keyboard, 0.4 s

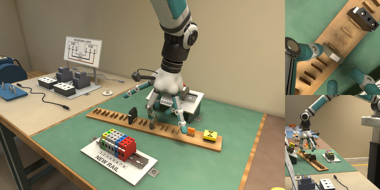R 48 302 546, -21 97 8, 60 7 80, 56, tips 0 -36 146, 112 -36 129, 21 29 147, -21 29 147, -113 -37 129. Camera 1220, 0 41 91, 100 1 0

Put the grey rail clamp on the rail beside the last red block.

> a1 f6 little 1 1 1
